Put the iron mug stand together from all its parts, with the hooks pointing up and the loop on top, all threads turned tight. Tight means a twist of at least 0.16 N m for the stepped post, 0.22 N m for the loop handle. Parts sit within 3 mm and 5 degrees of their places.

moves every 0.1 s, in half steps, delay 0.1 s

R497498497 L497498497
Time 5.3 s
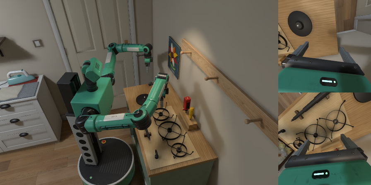C538 R533745529499600499515501599110e494702445 L511742649501600500515500599110e427703688

R497496497 L496494499
R499488499e502492504 L497488500e503490500
R499478499e502480504 L499478499e503480500
R496468499e501472501 L497468497e504470501
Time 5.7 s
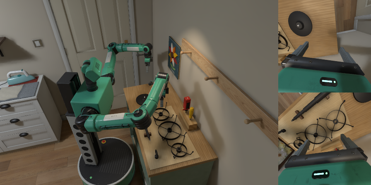C538 R533743529499600499515501599110e494701446 L511740649501600500515500599110e427702688

R496460499e501464501 L496460499e503464500
R497454497e500458503 L496452499e503458500
R499446499e500456506 L497446497e504454498
R499448499e500456506 L499448499e504454498
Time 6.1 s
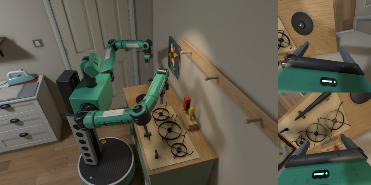C538 R533734529499600499515501599110e494693446 L511731649501600500515500599110e427693688

R497456497e500460503 L499456499e503458500
R497458497e501462501 L496458499e503462500
R497458497e502462504 L496456499e503460500
R497460497e502464504 L497460497e503460500
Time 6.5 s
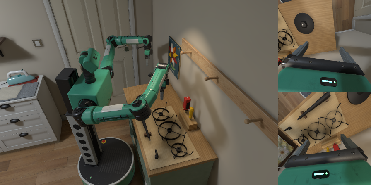C538 R533723529499600499515501599110e493683446 L511721649501600500515500599110e427684688

R497462497e502464504 L497462497e504464501
R499460499e502462504 L497458497e504462501
R497456500e502460504 L496456499e503458500
R496454499e502460504 L496456499e503458500
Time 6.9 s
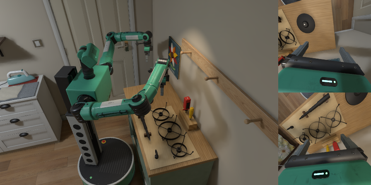C538 R533715529499600499515501599110e493674446 L511712649501600500515500599110e428675688

R497458497e501462501 L497458497e503460500
R497460497e500462503 L499458499e504460498
R497462497e502466504 L499462499e503464500
R499464499e503466503 L496464499e503466500
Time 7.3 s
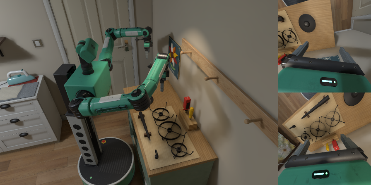C538 R533706529499600499515501599110e493665446 L511703649501600500515500599110e428666688

R499462499e502462504 L496460499e503462500
R496460499e502464504 L496458499e503462500
R496460499e503464503 L497460497e503462500
R497458497e502462504 L497458497e506460500
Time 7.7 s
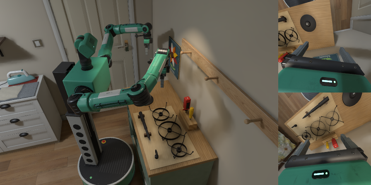C538 R533697529499600499515501599110e493657446 L511694649501600500515500599110e427657688

R497458497e500462503 L497458497e503460500
R497462497e500464503 L496462499e503464500
R497468497e503468503 L496468499e504466501
R497476497e504474501 L496476499e504472501
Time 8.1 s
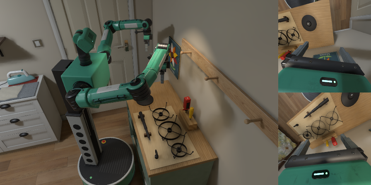C538 R533689529499600499515501599110e493648446 L511686649501600500515500599110e427649688

R497486497e503486503 L497486497e504484501
hold
hold
hold
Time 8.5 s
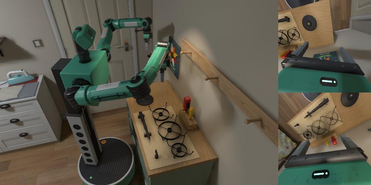C538 R533687529499600499515501599110e494644445 L511684649501600500515500599110e427645688

hold
hold
L496496499 B503492500
B509478500
B514465500
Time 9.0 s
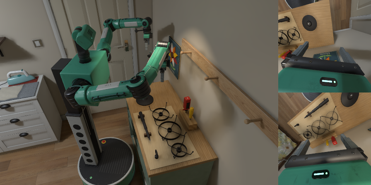C538 R533687529499600499515501599110e494644444 L511684649501600499515501599110e428645687

B516459500
B516459500
B514465500
B508479500
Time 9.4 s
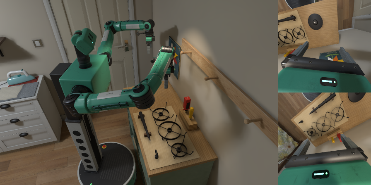C538 R538687508499600500515500599110e498644426 L516683628500600500515500599110e432644669

hold
R494496516
hold
hold
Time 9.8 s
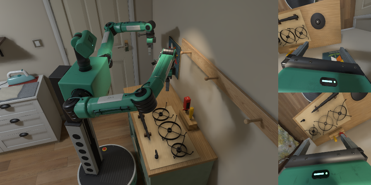C538 R538687505499600499515501599110e499644421 L517684625501600500515500599110e433645664

hold
hold
hold
hold
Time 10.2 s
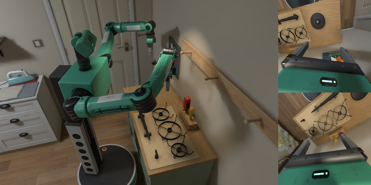C538 R539687504499600499515501599110e499644421 L517684624501600500515500599110e433645664

hold
hold
hold
hold
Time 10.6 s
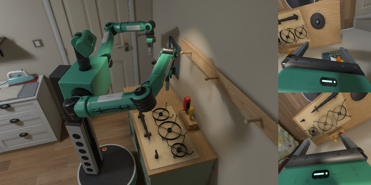C538 R538687505499600499515501599110e499644421 L517684625501600500515500599110e433645664

L496500499499498499500
L494502503497498500500
L494502503496498499500
L496504502494496500500e500518506
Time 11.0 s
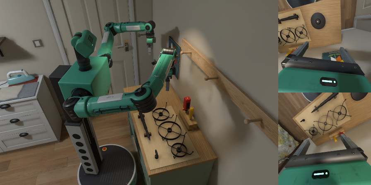C538 R538687505499600499515501599110e499644421 L517684625501600499514501599110e433645664

L496506502493494499500
L497508500493494499500e500524506
L497508500492494500500e505530507
L497510500489494501500e505532507
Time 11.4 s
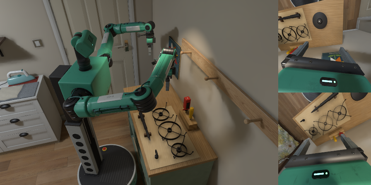C538 R538687505499600499515501599110e499644421 L517686626502600493510506599110e431649665

L499512499489494501500e505534507
L501512496490494499500e507536507
L505512491489494498500e512536505
L507512490487494499500e514540505
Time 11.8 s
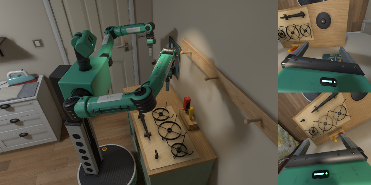C538 R538687505499600499515501599110e499644421 L517689626502599485505515599110e431656666

L508514485487496502500e517542505
L511512483487496502500e521540503
L513510480489496501500e526538502
L514508475489498501500e526534502
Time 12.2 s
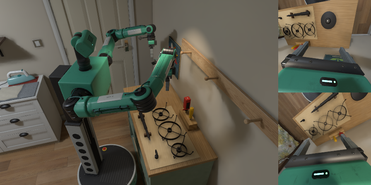C538 R538687505499600499515501599110e499644421 L520692623502597475501525597110e434663667

L516506471489500501500e530528500
L518504468489500501500e535524497
L518502468490500502500e537522496
L521500468493502502500e539520493
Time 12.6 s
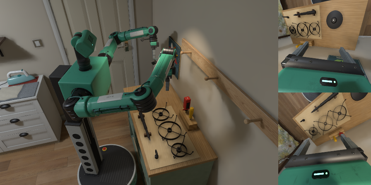C538 R538687505499600499515501599110e499644421 L524694618502594466500534594110e439669667

L521496468e542516492
Re500500506 L521496471500504500500e541508491
L521494474503506500500e543504488
Re500502503 L527490473506508500500e550496486
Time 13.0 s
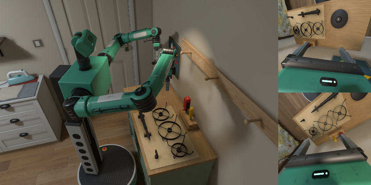C538 R538687505499600499515501599110e499644421 L529695612500593463501537593110e447672666

L526492478508508500500e546490485
Re500502503 L523490486513506498500e543486485
L522490491515506498500e542482484
L520486493518508498500e539478484
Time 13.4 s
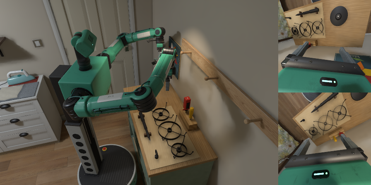C538 R538687505499600499515501599110e499643421 L535693607498595469507531595110e457670663

L520484496518508498500e536474484
L518482498518506498500e533474484
L517480499517504496500e530476484
L513480501515502498500e523472486
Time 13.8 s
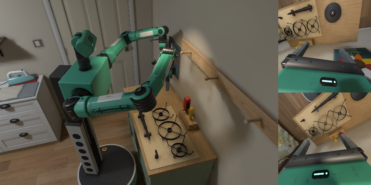C538 R538687505499600499515501599110e499643421 L540690607498598483512517598110e464665660

L510480504515502498500e519474488
L509480502513502498500e519478488
L506484503510502498500e515480489
L506486503510502498500e510482492
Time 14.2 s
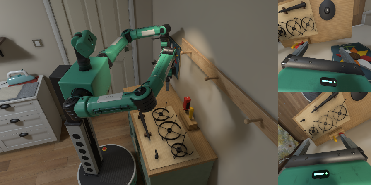C538 R538687505499600499515501599110e499643421 L544686608499600494514506599110e468660657

L503488503507500498500e510486492
L500490500504500498500
hold
L497496497501500499500
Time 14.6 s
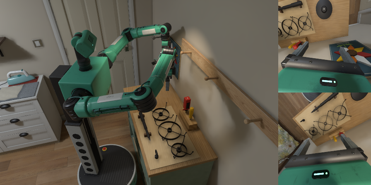C538 R538687505499600499515501599110e499644421 L545684609500600499515501599110e469657656

hold
hold
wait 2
L496496496
L494494495
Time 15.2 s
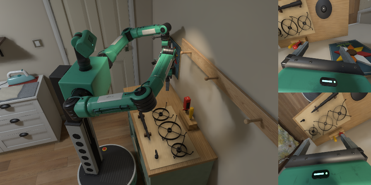C538 R538687505499600499515501599110e499644421 L545684608501600500515500599110e469657656

hold
hold
hold
R494498483 L495506487500502500460
R487498464 L489516474500506500460
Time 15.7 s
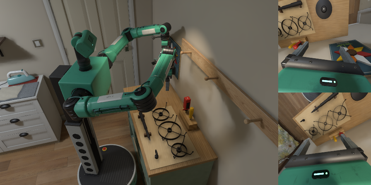C538 R538687505499600499515501599110e499644421 L545684608501600499515500599110e469657656

R477498436 L481532450500514500460
R470498411 L474546430500520500460
R467498394 L471556416500522500464
R464498386 L469562412500524500500e528500485
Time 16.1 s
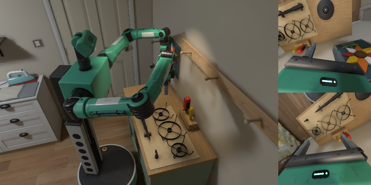C538 R534687492499600499515501599110e495645408 L542691598501600500524500597050e471658656

R462498384 L468564414500524500500e532496480
R464498386 L468564414500524500500
R464498386 L468564414499524501500
R464500386e431512415 L468564411499524501500
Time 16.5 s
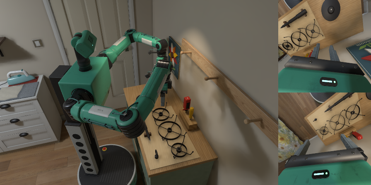C538 R527687466499600500515500599110e483648386 L535706579501600500542499591034e477658652

R465500384 L468564411500526500500
R464498383 L468564411499526499500
R462498384 L469564412499524499500
R464498386 L468564414500524500500e564508442
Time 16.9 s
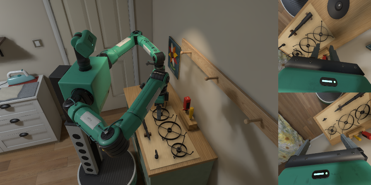C538 R519687441499600500515500599110e466652367 L529721559500600500559499581034e489660643

R465500387 L468564414499524501500
R464500386e416520453 L468564414499524501500
R462498387e413516459 L468564414499526499500
R464496388 L471564414499526499500
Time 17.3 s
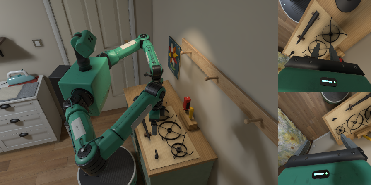C538 R512687415499600500515500599110e447657354 L522736539500600501573500569034e504663629

R464498388 L469564415500524500500
R465498390 L469564415500524500500
R466498395497500500500 L469564415497524500500e542538406
R467498405 L469564415497524500500e535538402
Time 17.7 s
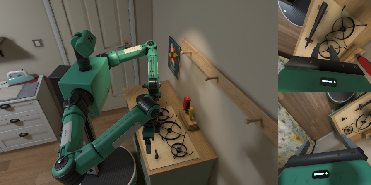C538 R504687390499600500515500599110e427662347 L516751520500600501585500553034e516671609

R474498430 L471564416499526499500e529542400
R485498457 L471564419499524499500
R492496476 L472560423499522499500
R495496490 L476552432500520500500
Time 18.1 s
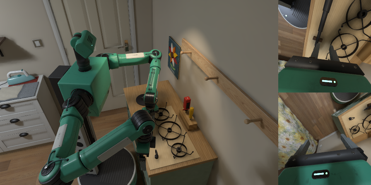C538 R499687373499600500514500599110e417665345 L509766500500600501593500536034e523680587

R496498499 L481538450500516500500
L487524469499510499500
L491512483497506500500
L494506492
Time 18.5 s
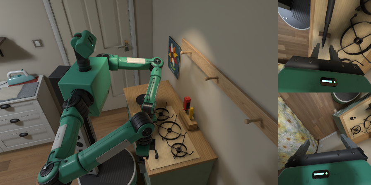C538 R498687371499600499514501599110e416666345 L505775488500600501597500524034e524688572

hold
hold
L499498501
hold
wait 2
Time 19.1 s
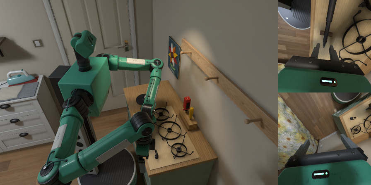C538 R498687371499600499515501599110e416666345 L505776486500600500597500523034e524689571

R497496503 L499498504
R496494504 L499500507
hold
hold
R497498503
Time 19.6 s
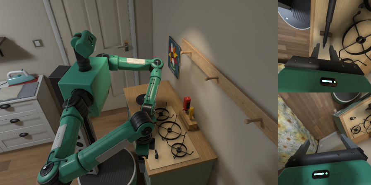C538 R498687371499600499515501599110e416666345 L505776487500600500597500523034e524689572

hold
L499500501
L500510503
L500526503e498510490
L500546503
L500560503
